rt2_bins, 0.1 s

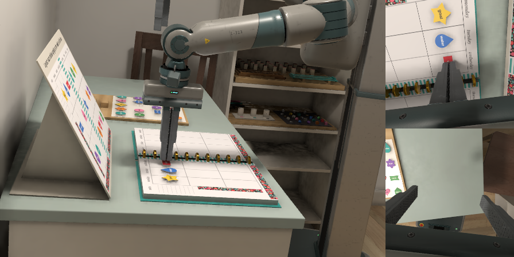R 625 -16 231, 0 0 -100, 0 -100 0, 128. L 459 774 36, 0 0 -100, 97 25 0, 2. Base. Camera 300 2034 478, 8 -96 -28, -99 -12 11

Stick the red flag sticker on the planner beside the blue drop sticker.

0 128 128 128 128 128 128 0 135 111 132 128 128 128 243 128 128 128
